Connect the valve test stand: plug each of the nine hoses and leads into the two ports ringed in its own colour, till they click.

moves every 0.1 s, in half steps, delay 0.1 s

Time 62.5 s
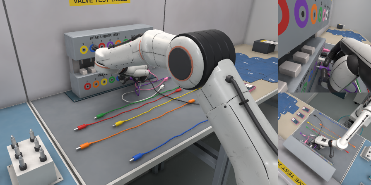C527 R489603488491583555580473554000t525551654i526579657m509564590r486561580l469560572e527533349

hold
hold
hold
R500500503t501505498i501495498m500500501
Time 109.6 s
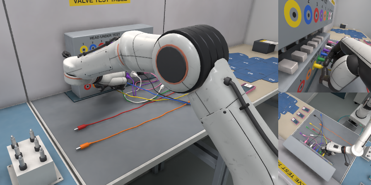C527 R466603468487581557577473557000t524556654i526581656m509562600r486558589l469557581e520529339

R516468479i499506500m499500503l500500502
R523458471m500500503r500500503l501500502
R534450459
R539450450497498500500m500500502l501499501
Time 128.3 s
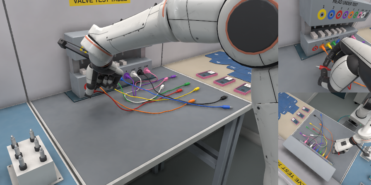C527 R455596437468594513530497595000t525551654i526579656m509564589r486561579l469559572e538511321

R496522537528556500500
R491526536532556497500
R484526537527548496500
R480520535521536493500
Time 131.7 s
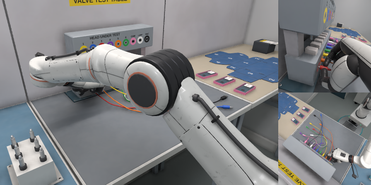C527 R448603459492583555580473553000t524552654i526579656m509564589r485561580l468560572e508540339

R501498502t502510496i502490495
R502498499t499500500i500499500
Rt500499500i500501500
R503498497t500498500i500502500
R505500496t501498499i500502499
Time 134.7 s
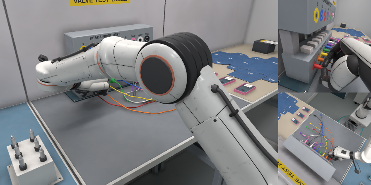C527 R450603456486581556577473558000t524554655i527577657m509562599r486558588l470557579e513531335

R514480486t500494500i499507500m500500501r500500501l500500501
R518468480t500491500i498511499m500500504r500500503l500500502
R523460471t500494500i498508499m500500505l501499503
R531450459m499500504r500500503l501499504
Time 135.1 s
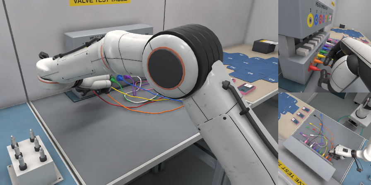C527 R453598452486581557577473558007t524546655i526586657m509562601r486558590l469557581e516528332

R540448448498500501500m499500503r500500503
R553456441491494508500r500499502
R564468437483486514500l500500501
R573480437477482519500
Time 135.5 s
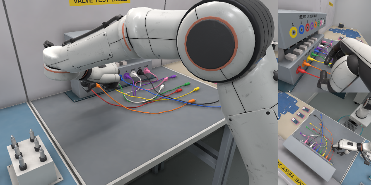C527 R462589440481583553576478561009t524545655i525588656m509561605r486557593l470556584e527516323

R570488437474482519500r500500501
R556492449479486515500
R539492465486490509500
R522496482
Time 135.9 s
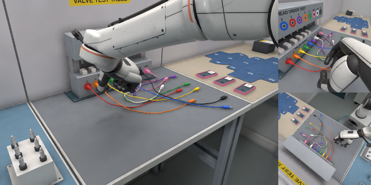C527 R474587427464586537569498572009t524545655i525589656m509561605r486557594l470556585e547506308

hold
hold
hold
hold
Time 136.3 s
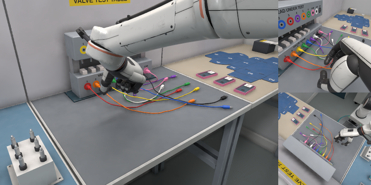C527 R476586426464586535568499573009t524545655i525589656m509561605r486557594l470556585e550505306

R502498499498500501500 B505494500
B514484501
B523472501
B530463500
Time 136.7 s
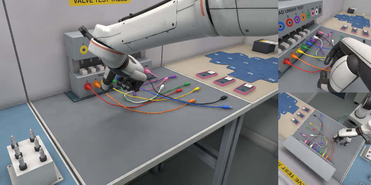C527 R477586431463586534568500573009t524545655i525589656m509561605r486557594l470556585e551505310

B535457500
B537455501
B537456501
B533461501
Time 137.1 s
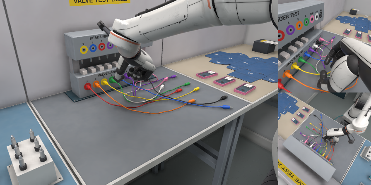C527 R486586454463587534568500573009t524545655i525589656m509561605r486557594l470556585e560505331

B527467501
B519476500
B511487500
hold
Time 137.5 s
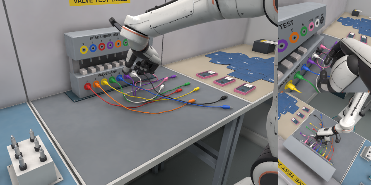C527 R492586470463587534568501573009t524545655i525589656m509561605r486557594l470556585e567505349

hold
hold
hold
hold
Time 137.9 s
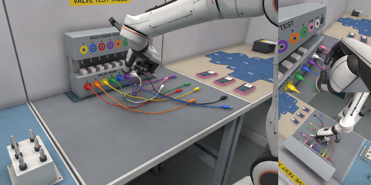C527 R492586470463587534568500573009t524545655i525589656m509561605r486557594l470556585e567505350

hold
R515484509496488501500t501498500i500502500
R528470518491474502500
R542474525488468505500t500498500
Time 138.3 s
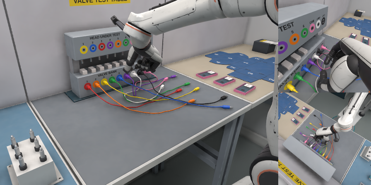C527 R493585471461587529563502577010t524544655i525590656m509561605r486557594l470556585e568505350

R547488529487466503500
R548498533488464502500
R547502531491466502500
R547508529491468502500
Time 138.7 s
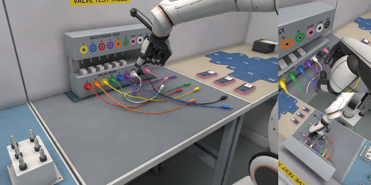C527 R502583477454588509540511591012t524543655i525590657m509562605r486557594l470556585e573504350

R547512529493470501500
R548514530497468500500
R550518532498466501500
R551518530500464500500
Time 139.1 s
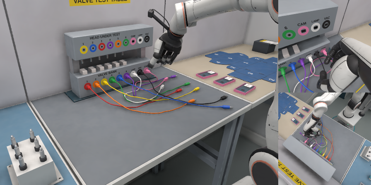C527 R512586482454588494516516597012t524543655i525590657m509562605r486557594l470556585e573505356

R554522531503462500500
R554524531504462502500
R555530529505460503500
R557534531509456505500
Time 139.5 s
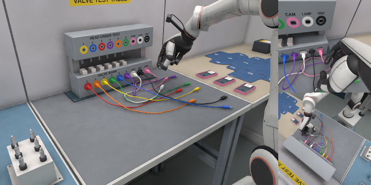C527 R523591489457588482488514598012t524543655i525590657m509562605r486557594l470556585e575508367

R558538530512454508500
R556542527512454511500
R544546518510460512500
R526546510508466509500
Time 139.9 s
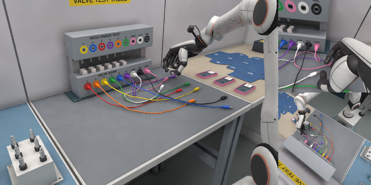C527 R535600495459587474454504589012t524543655i525590657m509562605r486557594l470556585e580515383

R513534503505476506500
R504516499
R499502496
hold
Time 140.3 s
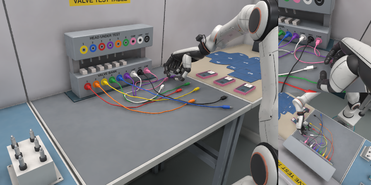C527 R538606496459587471442500581012t524543655i525590657m509562605r486557594l470556585e583521392

hold
hold
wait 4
R481506487
R463514474
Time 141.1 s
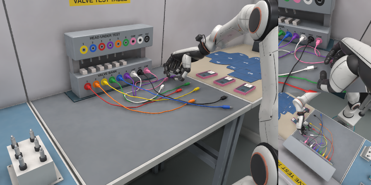C527 R538606496459587471442500582012t524543655i525590657m509562605r486557594l470556585e583521391

R449520464500498500500
R452524464
R466532474
R484534487t500504500i500497500
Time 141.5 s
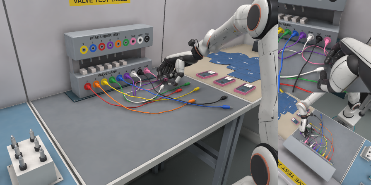C527 R528611490459587471442500581012t524543655i525590657m509562605r486557594l470556585e579519388

R496526495t500506500i500495500
R502514499i500495500
Rt500503500i499501501
Rt500502500
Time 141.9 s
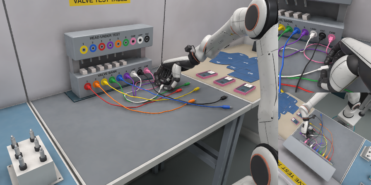C527 R526615489459586471442499581005t524548655i525588656m509561605r486557594l470556585e579519389

Rt500502500
Rt500503500
R502510496t500503500i499501501
Rt500503500
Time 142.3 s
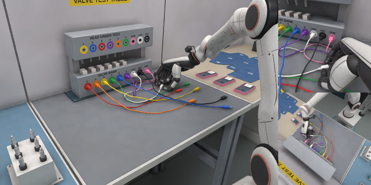C527 R526615489459587472442499581004t524550655i525588656m509562605r486557594l470556585e579519389

Rt500503500
Rt500498500
Rt500504497i500495499m500500498r500500498l500500498
Rt501509494i501490496m500500495r500500496l501500496
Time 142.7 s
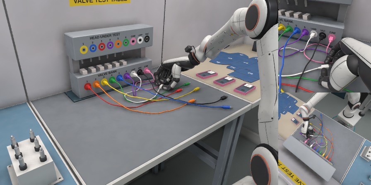C527 R526615489459587472442499581002t525552655i525588656m509562605r486557594l470556585e579519389

R503504495t501511495i502489496r500500496l501501496
R505496493t501507497m500500495r500500496l501501496
R505488493t500504498i501491497m500500496r500500496l501501496
R502478496m500500496r500500496
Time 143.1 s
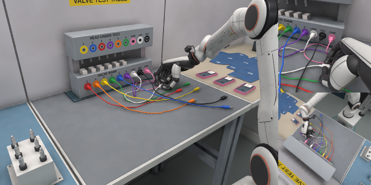C527 R526615489459587471442499581000t525557652i526586655m509562600r486557589l470556580e579519388

R502472499t500503499i500496499m500500496r500501496l500501497
R500472500t500501500i500498500m500500496r500501496l500501497
R500478500m500500496r499501496l500501497
R499486498m500501496r499501497l500501497
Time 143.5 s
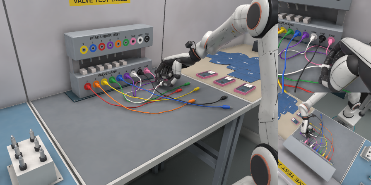C527 R526610488459587471442500581000t525556653i525585655m509562594r486558584l470558576e579518387

R500492497t500502500r499502498
hold
R502498499
Rm500501500r500502499
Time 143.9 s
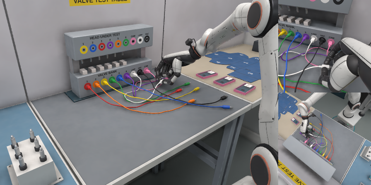C527 R526608488459587471442500581000t524555654i525585656m509563590r486559581l469559573e579518386

hold
hold
R500492497
R505486496500498500500
R521478488502488499500
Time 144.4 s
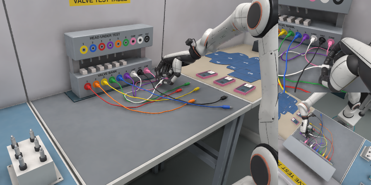C527 R526608488459586471442500581000t524555654i525585656m509564590r486561580l469559573e579518386

R543478477503478500500
R575492462503466503500i500497499
R600510449501456502500t501504499i501496499m500500499
R612516444498452501500t501504498i501495498
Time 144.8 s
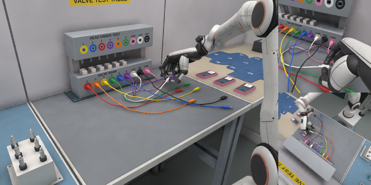C527 R536605483464587467430498571000t524555654i525585656m509564590r486561580l469559573e582518386

R615514444497450500500t501505498i501494498l500501500
R613518446494448499500t500506497i501494497
R605520452493450498500t500505498i501495498
R576528466492462496500t500502499i500499499l500499500
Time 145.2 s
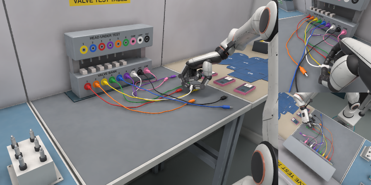C527 R561609471478588458409497542000t525556654i525584656m509564589r486561580l469560572e590523392

R540532480493474495500t500499500i500501500
R517526489t500498500i500502500
R505512496497494500500t500498500i500502500l501500500
Rt500498500i500502500
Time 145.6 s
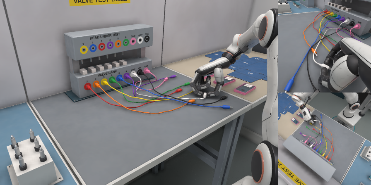C527 R573615466488587452403500523000t525554654i525586656m509564589r486561580l468559573e593528398

Rt500496500i500503500
Rt500497500i500503500
hold
hold
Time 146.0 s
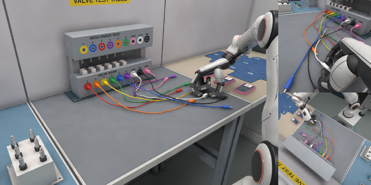C527 R573615466488587451402499522005t525550654i525590656m509564589r486561580l469559572e594529399

Rt500496500i500499500m500499505r500498503l501498503
R500498497i500498500m500498510r500497505l500499505
Rm500499509r500499503l500499504
R500490497m500500505r500499503
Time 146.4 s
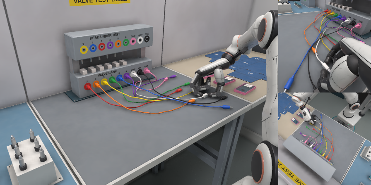C527 R573615466488587451402499522007t525547654i525589656m509562595r486559583l469557575e593529399

R500482497m500500502r500500503l501500502
R500468497r500498504l501500502
R499460498500504497500t500499500m500500503r500499506l501500502
R497454500502522496500t500499501m500500503r500499504l500500502
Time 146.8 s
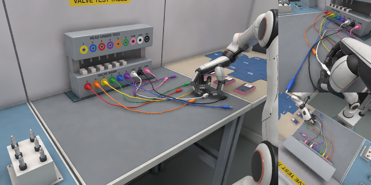C527 R573612466489587451402500522008t525546654i525589656m509562600r486558587l469557579e593528398

R497456500504542492500m500500503r500500503l500500502
R497460500504556486500m500500503r500500503l500500502
R494464499504566483500l500500502
R492470499503570482500
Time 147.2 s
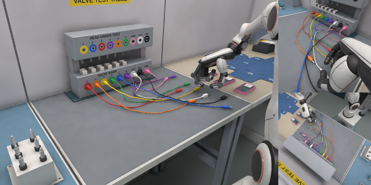C527 R572603467482588456412506548009t525545655i525589656m509561604r486557592l469557581e592518386

R490472498502570480500l501499502
R490476498500570482500
R490478498499570483500
R492482496496566485500l501499501
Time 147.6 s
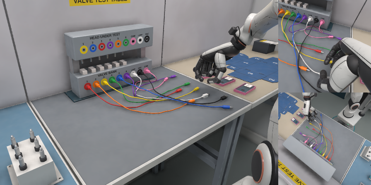C527 R570597467474591467450516585009t525545655i525589656m509561605r486557594l470556584e586508365

R492486496495562488500
R492490496497560490500
R492490496496558493500
R492490496498556494500
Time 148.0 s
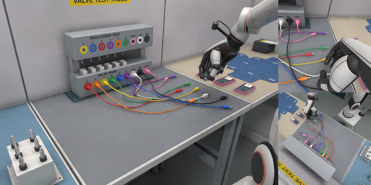C527 R568595467468592477497523597009t525545655i525589656m509561605r486557594l470555584e582504350

R492492494496556495500
R492496494496554495500
R492498494497556497500
R491496492499556498500
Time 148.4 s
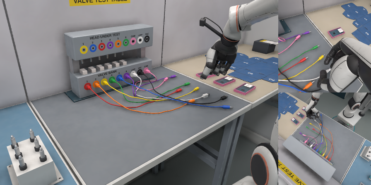C527 R566593467463592489539526588009t525545655i525589656m509561605r486557594l470555584e580503341

R492498491499556498500
R491500492502556499500
R490504490503558497500
R490504488503562497500
